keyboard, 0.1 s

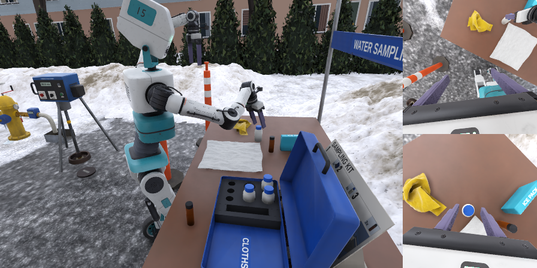R 322 554 1322, 33 93 18, 50 0 -87, 66. L -48 202 1528, 0 100 0, 39 0 -92, 128. Base. Camera 667, -2 42 91, 100 5 0

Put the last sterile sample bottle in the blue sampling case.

R> f8
